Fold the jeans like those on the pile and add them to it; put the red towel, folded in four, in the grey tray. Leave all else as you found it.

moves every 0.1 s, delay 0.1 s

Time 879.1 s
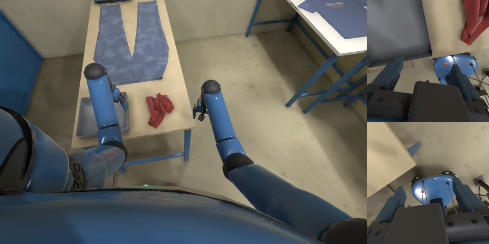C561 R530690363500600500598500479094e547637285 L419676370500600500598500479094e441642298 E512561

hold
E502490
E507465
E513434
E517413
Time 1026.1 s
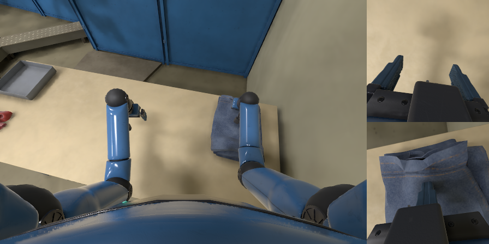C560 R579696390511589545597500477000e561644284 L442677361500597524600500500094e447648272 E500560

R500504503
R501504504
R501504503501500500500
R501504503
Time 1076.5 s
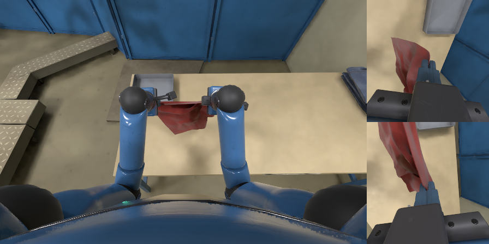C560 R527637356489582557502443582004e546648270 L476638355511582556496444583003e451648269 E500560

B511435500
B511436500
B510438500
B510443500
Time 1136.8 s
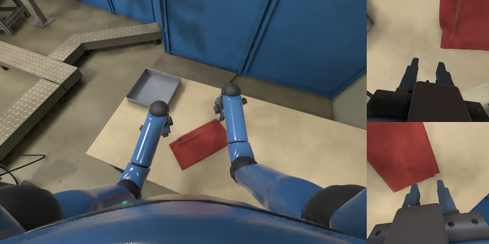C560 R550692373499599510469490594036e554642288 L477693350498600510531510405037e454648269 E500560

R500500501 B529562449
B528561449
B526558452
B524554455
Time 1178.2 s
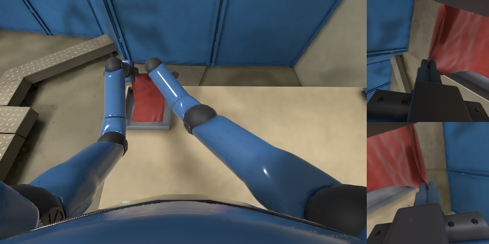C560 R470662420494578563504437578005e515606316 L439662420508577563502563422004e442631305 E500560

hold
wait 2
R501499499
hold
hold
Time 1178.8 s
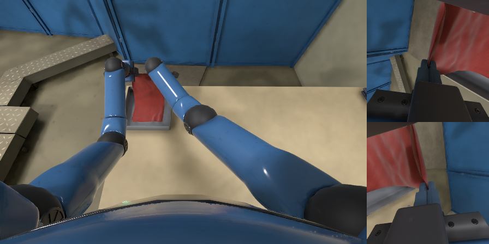C560 R470662420494578563504437578005e515606315 L439662420508577563502563422004e442631305 E500560

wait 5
R500502496499500500500 L500502496499500500500
R500505493498499500500 L500505493498500500500
R500508489498499500500 L500508489498500500500
R500510487497500500500 L500510487497500500500
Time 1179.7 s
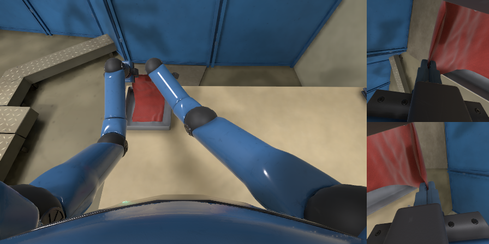C560 R470663418493579561503439579005e516609314 L439663418508579561502562421004e443632303 E500560

R499513484496500500500 L500512485496500501500
R498514484496500500500 L499514484495501501500
R499516483496500500500 L499515483495501500500
R499515484496500500500 L499515484496500500500
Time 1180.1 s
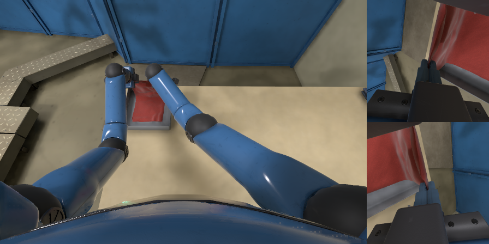C560 R469668412493582557503443582005e516613311 L439668412508582557501557418004e443634300 E500560

R500515484495500500500 L500515484496500500500
R500514484495500500500 L500515484495500500500
R500515483495499500500 L499516483495500501500
R499515484496499500500 L499515484495500501500
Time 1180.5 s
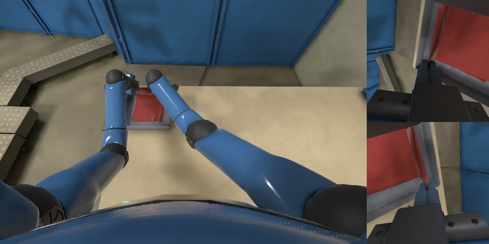C560 R469676404493586551503449586005e517618307 L438676404508586551501551414004e443638295 E500560

R499516484496500500500 L499515484496500500500
R500516484495500500500 L499515484496500500500
R500515484495500500500 L499515484496500500500
R499515484496500499500 L500515484496500500500
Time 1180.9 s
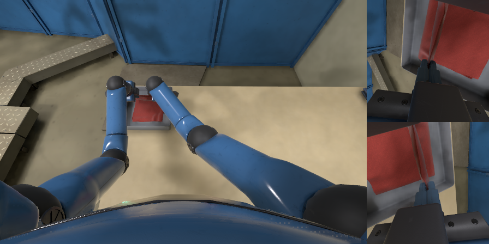C560 R469683397493589545502455589005e518621305 L438683397507589545500546411004e443640291 E500560

R499515484497500499500 L500515484496500501500
R499515484497500500500 L499515484496500501500
R500515484496500500500 L499515485496500500500
R500514485496500500500 L499515485497500500500
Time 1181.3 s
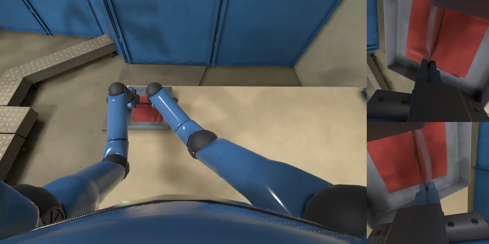C560 R468690390494591540502460591005e518623302 L438690390507591540500540408004e444642287 E500560

R499514486497500500500 L499514485497500501500
R499513487497500500500 L499512487497500501500
R499510489 L500510490
R500507492498500500500 L500508492498500500500
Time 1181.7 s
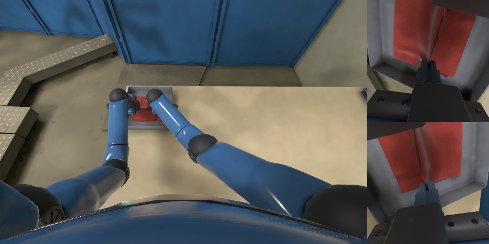C560 R468695385494593537502464593005e518625300 L437695385506593537500537407004e444643284 E500560

hold
hold
R500500500
hold
L500500499
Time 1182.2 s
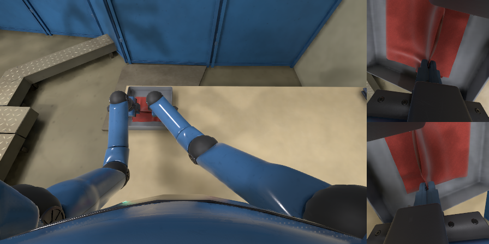C560 R468697383494594535502465594005e518625299 L437697383506594535500535406004e444644283 E500560

R500500499498500499500 L500500498498500500500
R500500498496500499500 L500500497496500500500
R500501497494500500500 L500501496494500500500
R501502496492500500500 L500502495492500500500
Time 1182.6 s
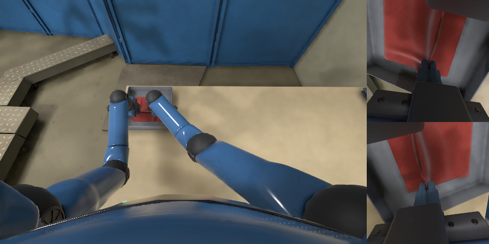C560 R468697382495595531502469595005e518624301 L437697382506595531500531405004e444644284 E500560

R500501495491500500500 L500502494490500501500
R500502494490499500500 L500501493490500501500
R500502495490499499500 L500501493491500500500
R500501496491500499500 L500501493491500500500
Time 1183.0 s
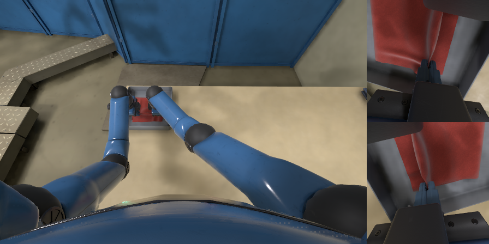C560 R468699380495598518501482598005e516618306 L437698379505598518500518402004e444641289 E500560

R500500496493500500500 L499501495493500500500
R501500496495500500500e492471515 L500500496495500500500
R501499497e494480510
Re498492504
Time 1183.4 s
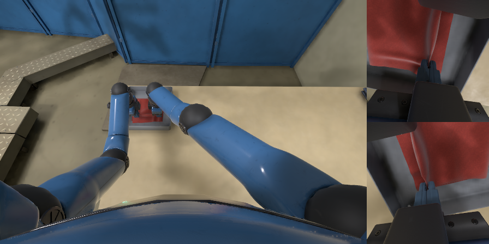C560 R468699378495600508501492600005e511602315 L437699377505599508500509400004e443639293 E500560

hold
hold
hold
R500500500 L500501500
R500504500e500504500 L500505500e500504501
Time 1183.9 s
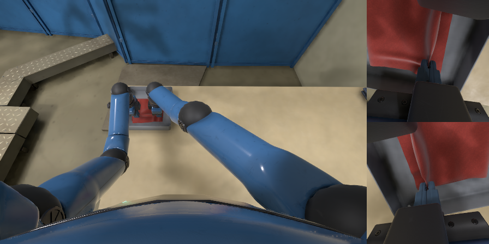C560 R468699378495600508501492600005e511602315 L437699378505599509500509400004e443639293 E500560

R500510500e500510500 L500510500e500511501
R500514500e500514500 L500513499e500514501
R500510500e500511500 L500510500e500511501
Re500504500 Le500504501
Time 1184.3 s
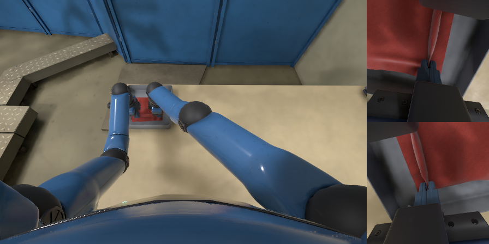C560 R468699378495600509501491600005e511602315 L437699377505600508500508400004e443639293 E500560

hold
hold
hold
hold
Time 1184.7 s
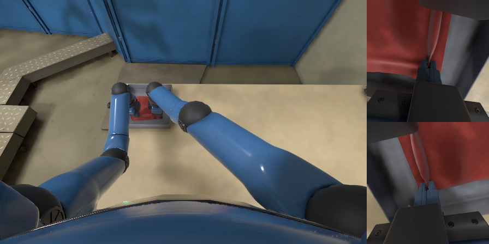C560 R468699378495600509501492600005e511602315 L437699378505599509500509400004e443639293 E500560

R500501500500500500514e502509496 L500500499500500500514
R500500500500500500509e505517492 L500500499500500500510
R500500499e505515492
R500499499501500500516e503510495 L499500500500500500517
